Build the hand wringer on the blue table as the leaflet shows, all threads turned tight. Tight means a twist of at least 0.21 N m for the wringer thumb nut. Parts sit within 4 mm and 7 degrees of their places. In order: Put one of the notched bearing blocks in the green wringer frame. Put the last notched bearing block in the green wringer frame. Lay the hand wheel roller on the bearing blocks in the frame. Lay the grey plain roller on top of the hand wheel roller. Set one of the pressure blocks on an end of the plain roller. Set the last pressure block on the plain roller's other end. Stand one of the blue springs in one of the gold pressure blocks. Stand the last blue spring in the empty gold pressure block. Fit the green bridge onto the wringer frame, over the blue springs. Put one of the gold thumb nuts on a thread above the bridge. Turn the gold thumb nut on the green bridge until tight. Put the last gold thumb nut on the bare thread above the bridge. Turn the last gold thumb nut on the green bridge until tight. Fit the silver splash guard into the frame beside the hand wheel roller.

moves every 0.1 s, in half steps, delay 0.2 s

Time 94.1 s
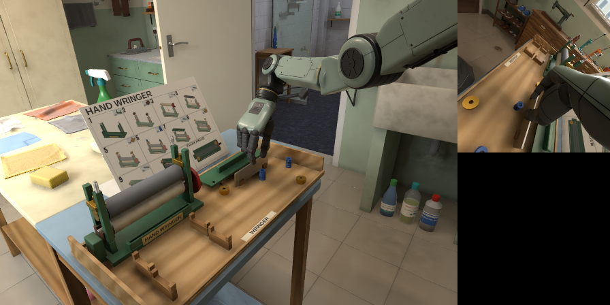C526 R517606453500600500436500423017t520531649i520582650m508553589r487548580e568529403

R510542489
R502528496
R500514500
R500506500
hold
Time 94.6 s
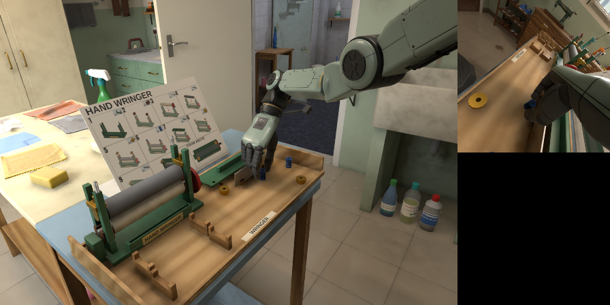C526 R520615451500600500436500423017t520531649i520582650m508553589r487548580e568529403

hold
Rt500503500i500498500
Rt500507500i501494500
Rt500510500i501491500
Rt500505500i501494500
Rt500505500i501494500
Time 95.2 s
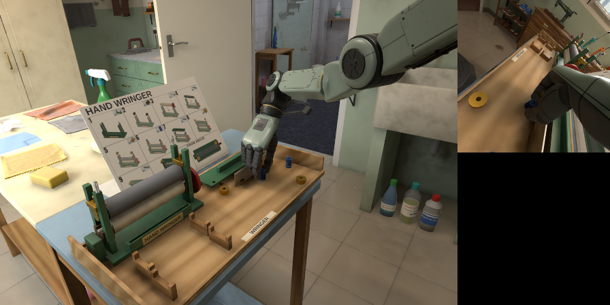C526 R520615451499600500436500423009t520537649i521576650m508553589r487548580e568529403

Rt500502499i500497499r500500499
Rt500507498i500493498m500499498r500501497
Rt501512496i501489496m500499496r500500496
R500498500t501513496r500500496
R500486500t501513496i502488496m500500496r500500497
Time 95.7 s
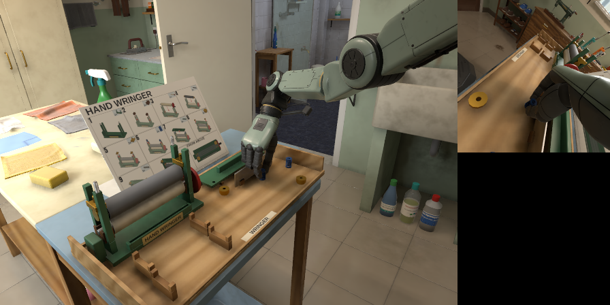C526 R519615451499600500436500423003t520540649i521572650m508552588r487549577e568529403

R499470498m500500496r500500497
R491450494m500500496r500500497
R483436489499500498500m500500496r500500497
R467422483m500500496r500501497
R448410474
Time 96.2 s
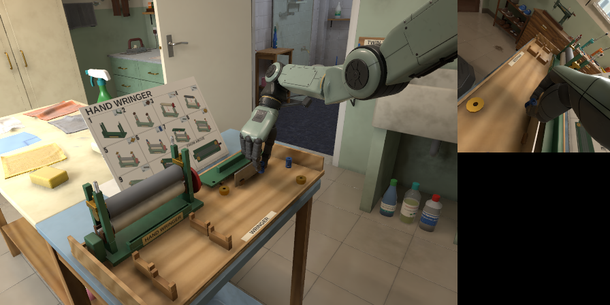C526 R518605450500600500436500423003t519541648i521572650m508552581r487549572e569534399

R431406466m500500497r500501497
R422412460
R411418455t502512497m500501498r500501498
R406428454
R402440452m500501499r500502499
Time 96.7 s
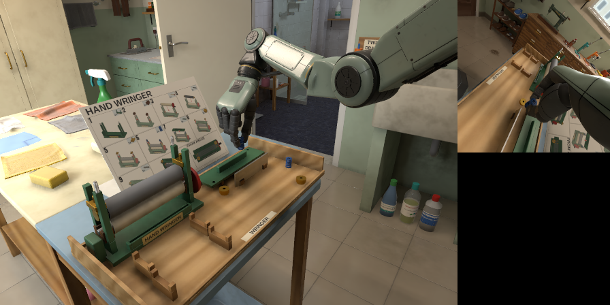C526 R499581440500600500436501423003t519541648i521572650m509553577r487550569e559534395

R395456449
R397470448
R407480453
R428492463
R455502479
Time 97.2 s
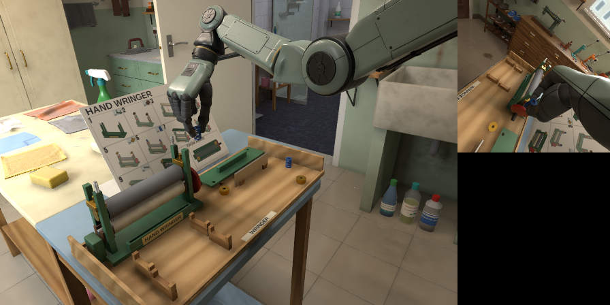C526 R471569427501600500436501423003t520540649i521572650m509554576r487552568e544525391

R479508490
R493510497
R500512500
R500510500
hold
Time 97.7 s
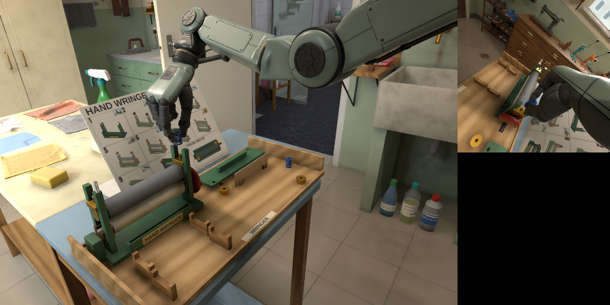C526 R465571423500600500436500423003t520540649i521572650m509554576r487552568e540523390

hold
hold
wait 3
R503506501497500499500
R504514502496500500500
R503520501496500500500
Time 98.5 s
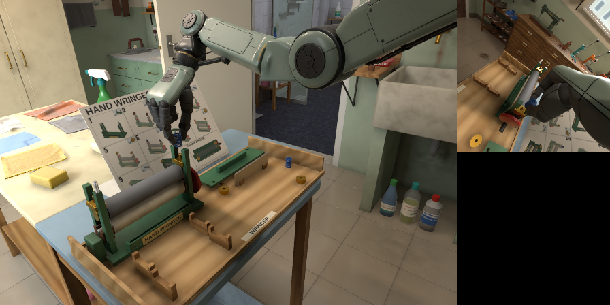C526 R465572423500600499436499423003t520540649i521572650m509554576r487552568e540523390

R500526500
R500524500
R500520500
R502518499
R502516499
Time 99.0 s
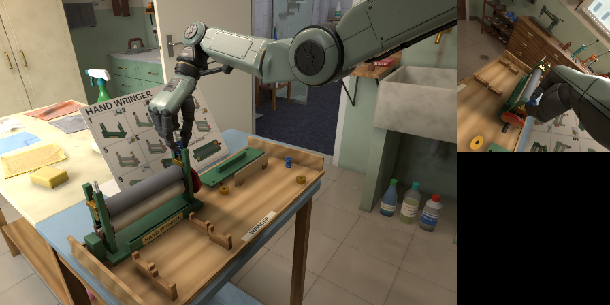C526 R465578423500600497436498423003t520540649i521572650m509554576r487552568e540522390

hold
R500502500
hold
hold
Rt501509497i501491497
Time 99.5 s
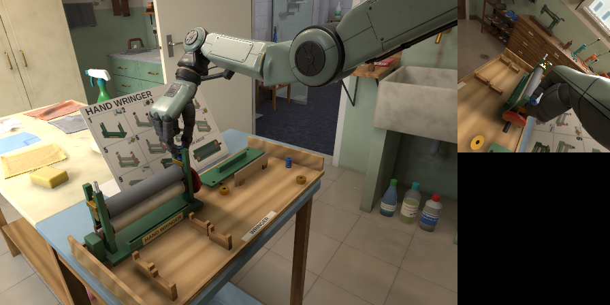C526 R465581423500600497436498423003t520540649i521572650m509554576r487552568e541522390

Rt500503499i500497499
Rt500499500i500501500
hold
Rt500499500i500501500
Rt500499500
Rt500497500i499503500
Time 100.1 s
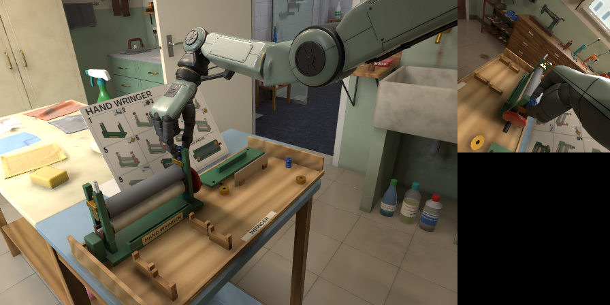C526 R465581423500600497436498423006t519539649i521574650m509554576r487552568e541522390

Rt500493500i499506500m500500502r500499503
Rt500493500i499507500m500497505r500499506
Rm499499508r500499506
Ri500502500m499500505r500499506
Rm500500503r500498505
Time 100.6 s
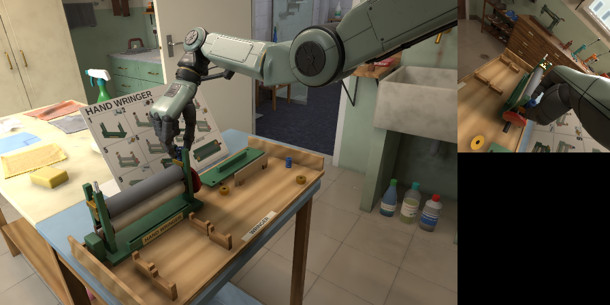C526 R465581423500600497436498423016t519531649i520581650m508551581r487551573e541522390

R500498500m500500503r500498505
R500488500500502500500
R503478501501504502500m500500503
R510470505502512503500m500500503r500500501
R519464511503522505500
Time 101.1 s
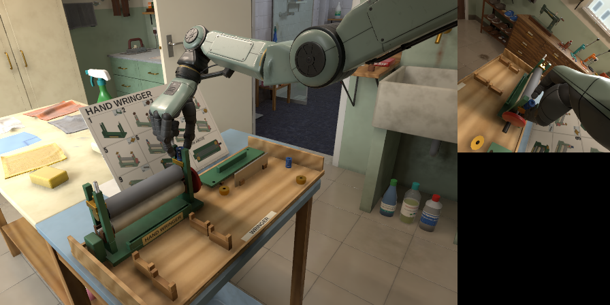C526 R465578424500600497435498424017t519531649i520582650m508552586r487548579e541524390

R533470517504526507500m500501502
R555488529504532509500m500501502
R571504540505536511500
R584520545505538511500
R596534552504540509500
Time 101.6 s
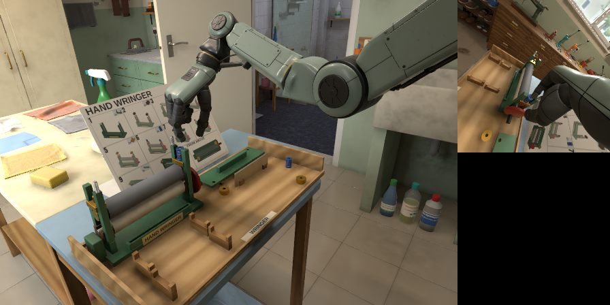C526 R476573431492600503417495445017t519531649i520582650m508552589r487548580e555539385

R600544559504542507500
R600546559503542505500
R599546557500542504500
R597544558498544501500
R599544560496546498500
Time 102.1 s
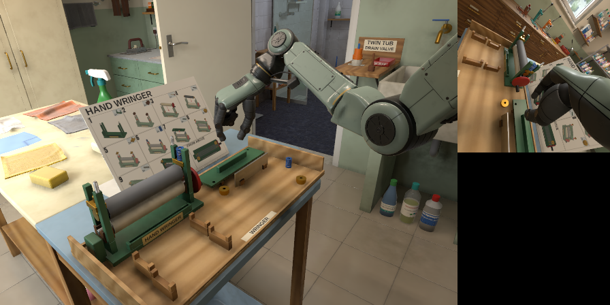C526 R503584446487599510402489481017t519531649i520582650m508552590r487548580e576554378

R599544560494548494500
R596544559491548494500
R594544561490550492500
R589542557489546490500
R578536550490540492500
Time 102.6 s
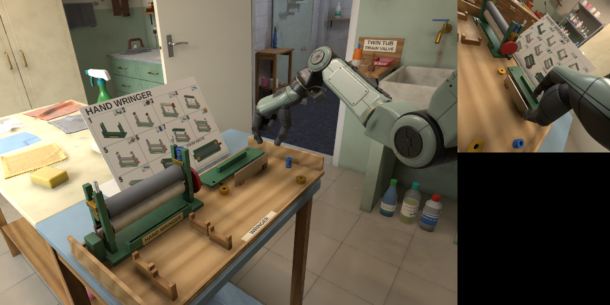C526 R531596463495600506404493527017t519531649i520582650m508552590r487548580e587557375

R557526537494528494500
R533516522497518495500
R517508511498510497500
hold
R501500502
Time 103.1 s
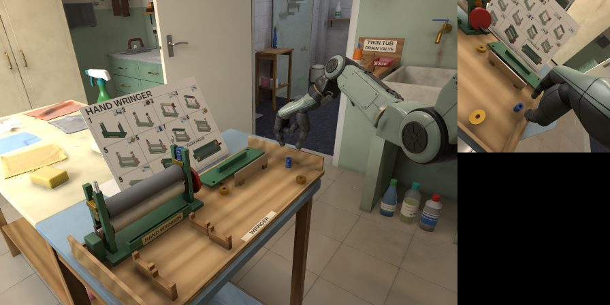C526 R545603471500600500413500550017t519531649i520582650m508552590r487548580e591557377

hold
R500500500
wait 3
R497512495
R493526490
R490540485
R489548483
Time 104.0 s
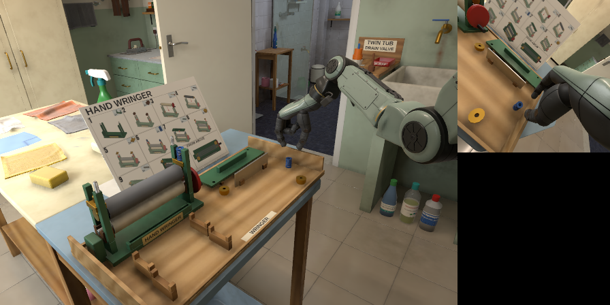C526 R545605471500600500413500550017t519531649i520582650m508552590r487548580e591557376

R494542487
R498526494
R499514498
R500508500
hold
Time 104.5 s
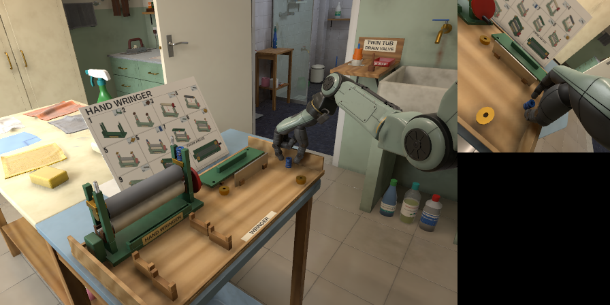C526 R543615468500600500413500550017t519531649i520582650m508552590r487548580e590559373

R500500500
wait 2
Rt500504500i500497500
Rt500507500i500493500
Rt500510500i501490500
Rt500501500i500498500
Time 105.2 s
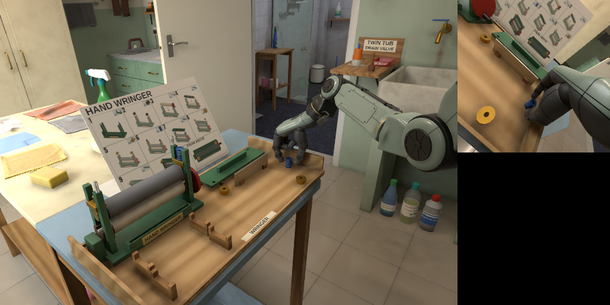C526 R543615468500600500413500550013t519534649i520579650m508552590r487548580e590559374

Rt501505499i501495499m500500499r500500499
Rt500502499
Rt501507498i501492498m500500498r500500498
Rt501511497i501489497m500500496r500500496
R500492500t501512497i501488497
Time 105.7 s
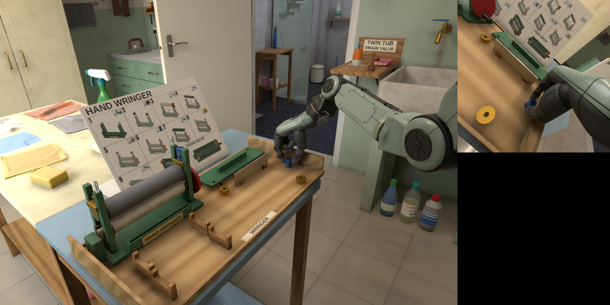C526 R543615468500600500413500550004t519539648i521573650m508553588r487548578e590559373

R499478498500498500500i502489497m500500496r500500496
R490458492500492500500m500500496r500500497
R474438479500486500500t502511497m500500496r500500497
R453426464500480500500m500500496r500501497
R433426448500478500500
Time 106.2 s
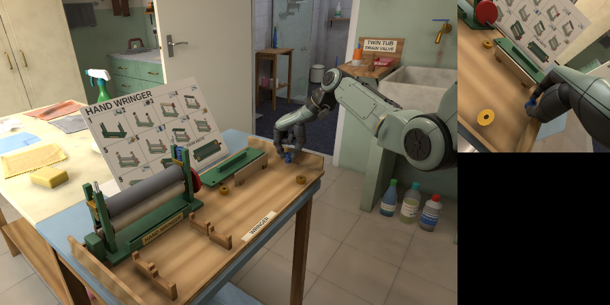C526 R540606466500600500411500545003t519540648i522572650m508553582r487549573e590558374

R419430438498476501500m500500496r500501497
R412436433497476499500
R408440431497476499500m500501497r500501497
R408444431498476501500
R407448429498476501500
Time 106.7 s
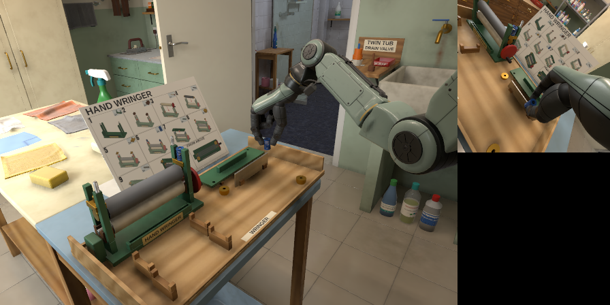C526 R518587449500600501403500524003t519540648i522572650m508553577r487550569e581558372

R406450428498478501500m500500499r499501499
R405454428498476501500
R405456428498476501500
R404460426498476501500
R404464426498474501500
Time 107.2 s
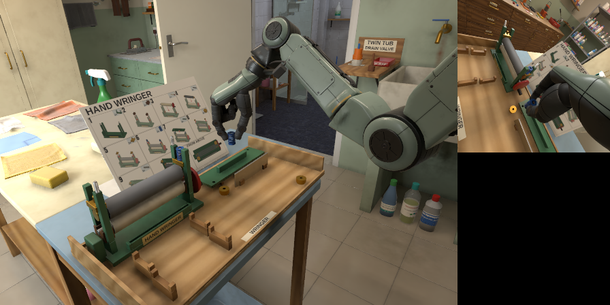C526 R492574429500600500400500502004t519540648i522572650m508554576r486551567e568554372

R403468424498474501500
R402472426498474501500
R402474426500472500500
R401478424501472502500
R401482424499472503500
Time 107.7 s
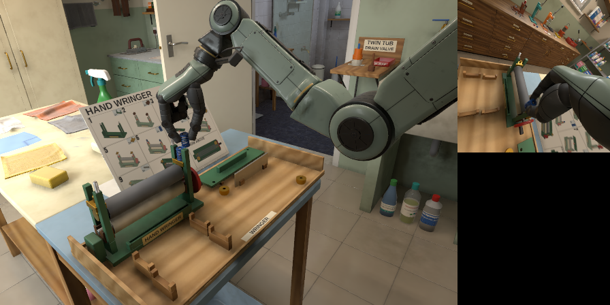C526 R465566408501600500403501476004t519540648i522572650m508554576r486551567e551546371

R401484424499472503500
R402488426499474503500
R402494426498474501500t503511497
R414502434498476501500
R434512450499480503500
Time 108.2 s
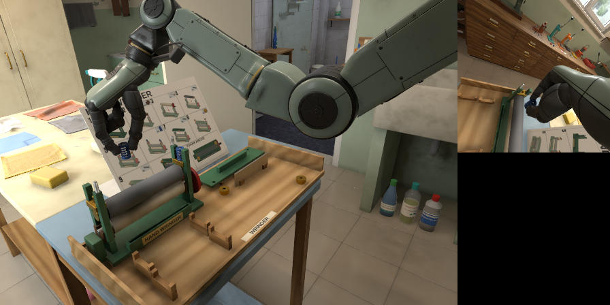C526 R438562387501600500413501451004t519540648i522572650m508554576r486551567e532533367

R459526470500488504500
R483540489
R498540501
R500526504
R499514503500500500500
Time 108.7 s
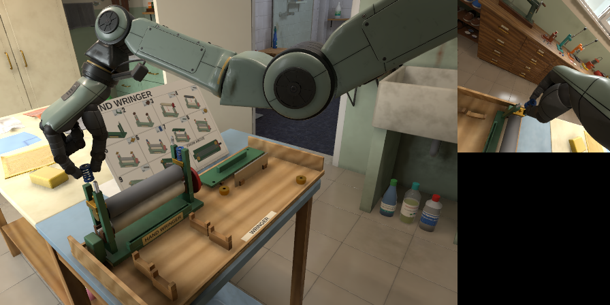C526 R428570379500600500418500443004t520540648i522572650m508554576r486551567e526527364

R501510502
hold
hold
hold
hold
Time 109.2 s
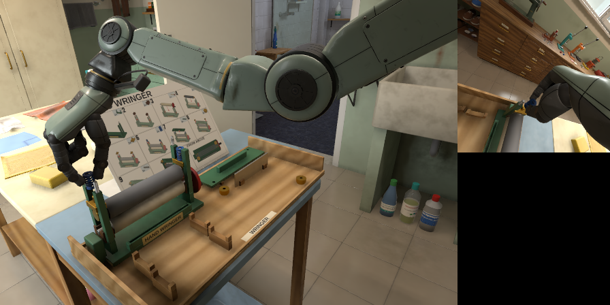C526 R428572380500600500418500443004t520540648i522572650m508554576r486551567e526527364

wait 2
R500508500497500499500
R500516500
R498520501497500499500
R500522500
R500520500
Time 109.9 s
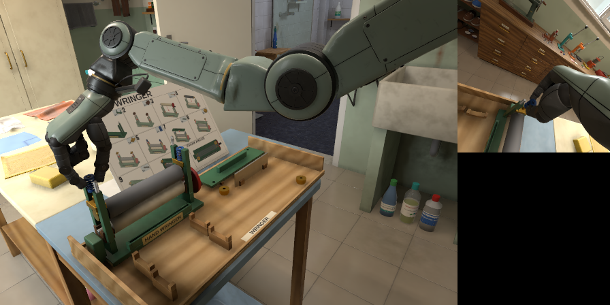C526 R427575380501600498418500443004t520540648i522572650m508554576r486551567e526527365

R500522500
R500518500
R500516500
hold
R500502500
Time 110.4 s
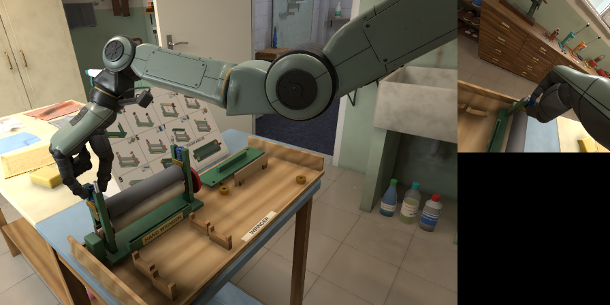C526 R427580380501600498418499443004t520540648i522572650m508554576r486551567e526527365

hold
hold
Rt501506498i500495498
Rt500499500i500499500
Ri500501500
hold
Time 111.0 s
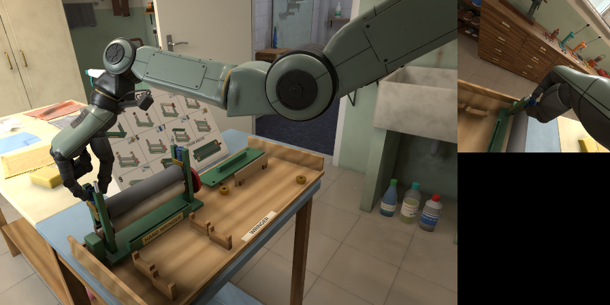C526 R427581380501600498418499443005t520539648i521573650m508554576r486551567e526527365

Rt500499500i500501500
Ri500501500
Rt500495500i499505500m500500501r500500501
Rt500494500i499506500m500500502r500498506
Rt500496500m500499509r501497508
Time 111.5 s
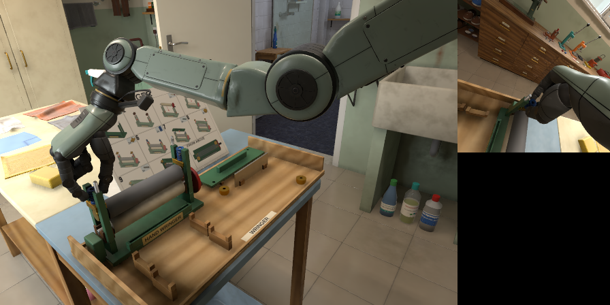C526 R427581380501600498418499443009t519537648i521575650m508554576r486551567e526527365

Rt500498500m500499506r501497508
Rm500497506r501499506
Rm500498505r500500504
R502496499r500500503
R502488499r500500502
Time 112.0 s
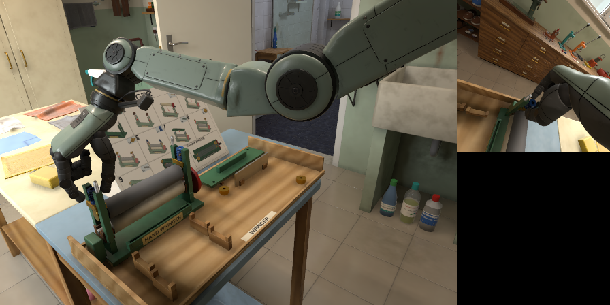C526 R427581380501600498418499443014t519532648i520580650m509551585r487548578e526527365

R500482500m499501502
R500476500
R500480500
R500490500m500501502
hold
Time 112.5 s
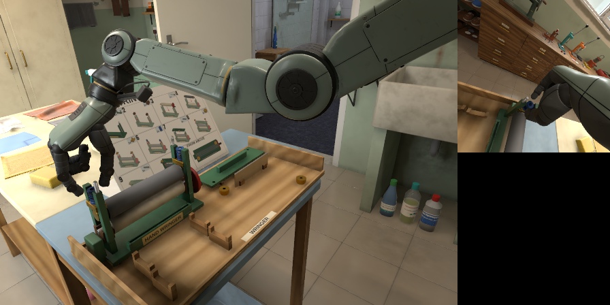C526 R427576380501600498418499443014t519532648i521580650m508551588r487548580e526527365

Rm500501501
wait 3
Rt500495501i500507501m500500505
Rt500482503i501520503m499506527
Rt500468502i505533501m498534551
Rt500464499i509535498m496562552
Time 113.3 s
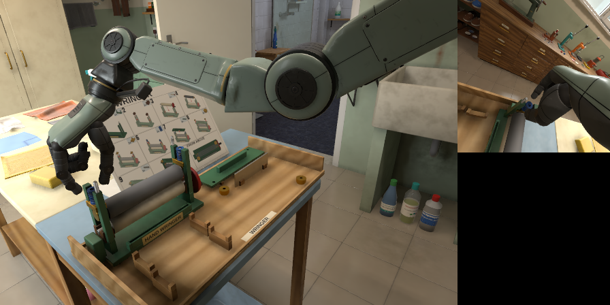C526 R427576380501600498418499443025t519526650i521589652m508552598r487548580e526527365

Rt500472496i507524496m500565531
Ri506512497m503537508
Rm504518500
Rm502507500
hold
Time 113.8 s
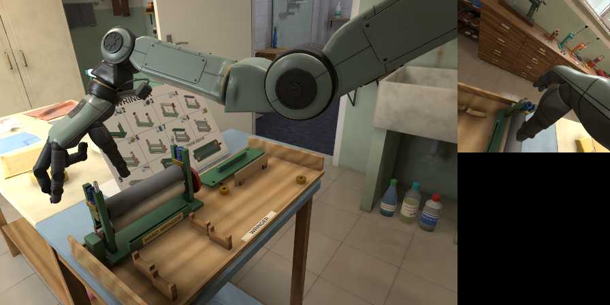C526 R427576380501600498418499443115t519488648i531622650m508623650r487548580e526527365

hold
R500486500500504500500t500507502i500500499m500498500
R503472505500510500500t500510502i500496500m500494500
R518456520500518500500t500513501i500494500m500491500
R534448542500528500500t500511500i500494499m500490500
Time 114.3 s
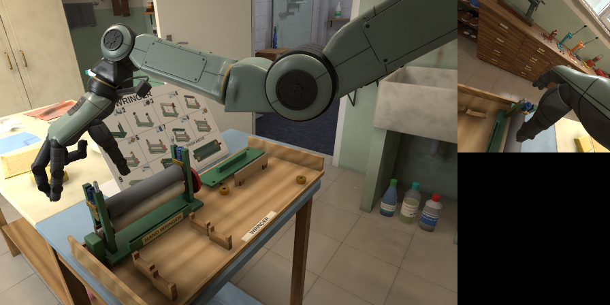C526 R428572381501600498415499447104t519495649i530616652m508622650r487548580e527528365

R552454566500534500500t500508499i500496498m500490500
R569468584500536500500t500508500i500495499m500489500
R575482594502536499500t500509500i500494499m500489500
R575492594502536499500t500511500i500491500m500489500
R575500594501534497500t500510500i500490500m500489500
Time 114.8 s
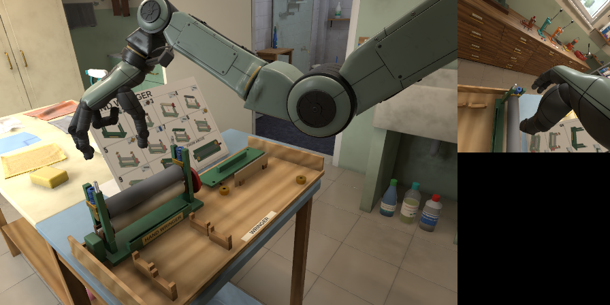C526 R443562399499600499403499474080t519508649i530608650m508606650r487548580e538538369

R575506594501532497500t500509500i500489500m500489500
R575512594502532499500t500509500i500489500m500489500
R575518594500532500500t500508500i500489500m500489500
R574526592502532499500t500509500i500489500m500489500
R571530592502532499500t500509500i500489500m500494500
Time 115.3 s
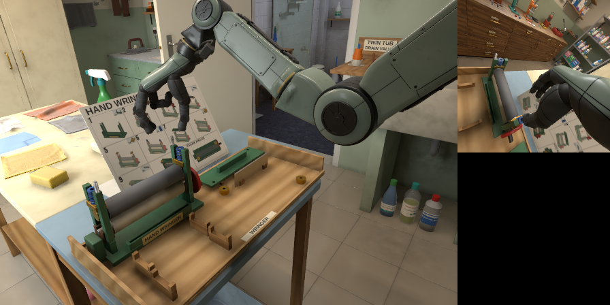C526 R464564425499600499400499506048t519523649i530591650m508589650r487548580e551544375

R570536590501530497500t500503500i500494500m500494500
R572542589501530497500t500504500i500495500
R570548586502530499500t500503499i500497499m500497499
R566554584502532499500t501514497i500492498m500494498r500501497
R563564578502532499500t500502500i500499500m500500499r499500500
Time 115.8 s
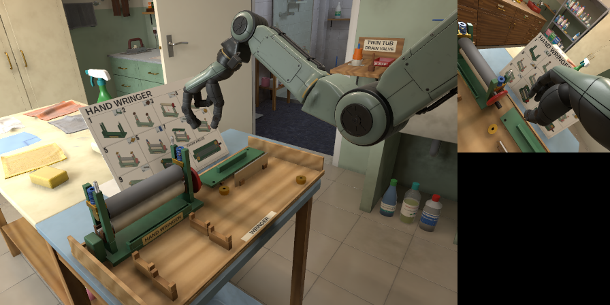C526 R484575450500600499407500535030t519531649i530580650m508580650r487548580e562547380

R556574571503532501500i500502501m500501501r500500501
R541578552503530501500m500503501
R525576531503526498500
R511556514503518498500
R501532502503510501500
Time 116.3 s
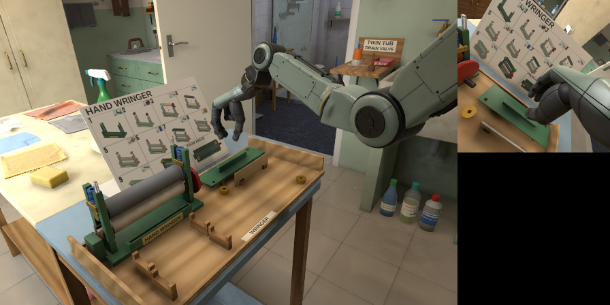C526 R497595467500600499421501561027t519533649i530580650m508580650r487548580e569549381

R498516497
R499510498
hold
hold
hold
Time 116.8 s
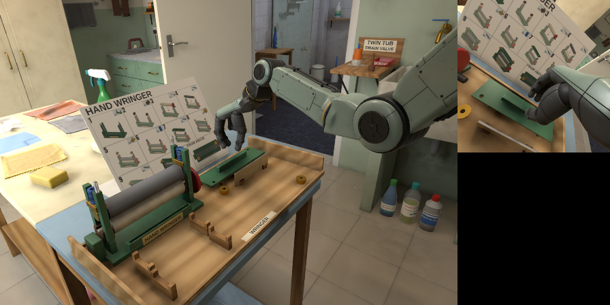C526 R497600468500600500423500564027t519533649i530580650m508580650r487548580e569550379

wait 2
R502512499
R502528499
R502544499
R500550500
R500542500
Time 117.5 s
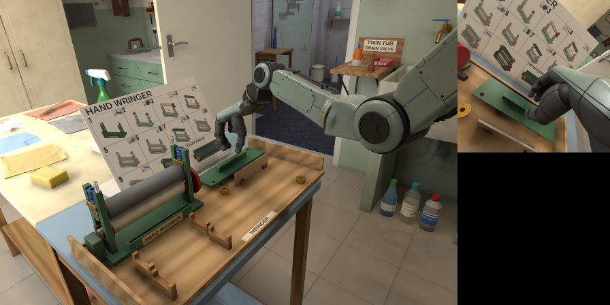C526 R498604468500600500423500564027t519533649i530580650m508580650r487548580e569551379

R500526500
R500514500
hold
R499502498
hold
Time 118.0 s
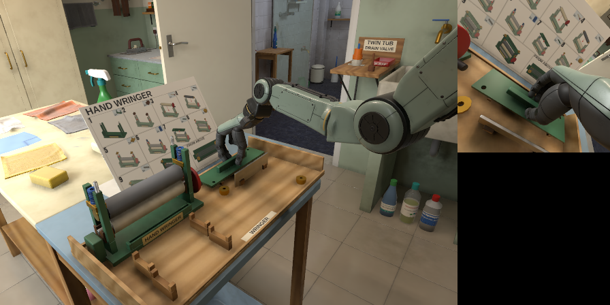C526 R498613468500600500423500564027t519533649i530580650m508580650r487548580e569551379

R500500500
hold
Rt500503500i500497500m500498500
Rt500506500i500494500m500495500
Rt500506500
Rt500505500i500494500m500495500
